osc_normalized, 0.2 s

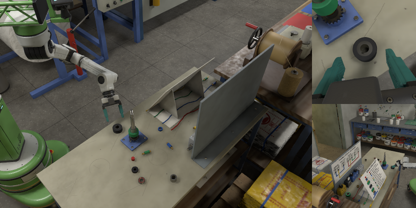R 647 -88 68, 19 -65 -74, -96 -27 0, 76. Base. Camera 793 -1133 1231, 6 70 -72, 100 -8 0

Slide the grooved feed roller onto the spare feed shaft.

[-0.003, -0.013, -0.027, 0.000, 0.000, 0.000, -0.62, 0.000, 0.000, 0.000]
